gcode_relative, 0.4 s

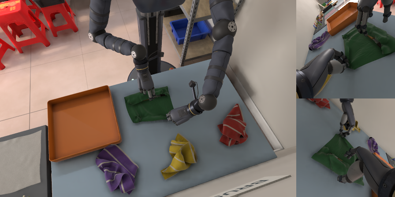R 390 -153 44, 0 1 -100, 100 -1 0, 71, tips 15 4 125, 24 90 125, 6 90 125, -10 40 66, -21 39 60. L 561 -71 21, -13 0 -99, -1 100 0, 0, tips 19 -53 122, 23 -69 125, 6 -55 124, -10 -43 56, -22 -42 50. Base. Camera 829 -262 847, -44 10 -89, 28 96 -3

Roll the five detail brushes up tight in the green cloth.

T1 G91 G1 X0.4 Y5.1 Z-1.7 A0.0 B0.0 C0.0 S71.6
